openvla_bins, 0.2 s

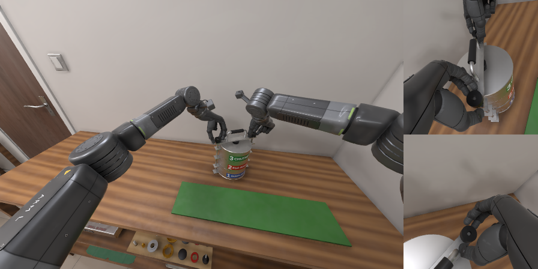R 238 -6 622, -13 70 70, 83 -31 47, 32, tips 14 24 124, 25 70 125, 6 71 125, -10 41 57, -22 41 53. L 68 17 589, 14 92 36, -80 32 -51, 32, tips 17 -23 124, 25 -71 126, 6 -69 125, -10 -43 56, -22 -41 51. Base. Head -1 29. Camera 552, 0 -84 -55

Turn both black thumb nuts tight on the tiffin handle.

128 128 128 128 126 127 85 128 128 128 127 129 128 128 127 128 128 129 131 129 127 130 128 128 128 128 126 127 85 127 127 128 128 129 127 129 127 128 128 129 131 129 129 131 128 128 128 128 128
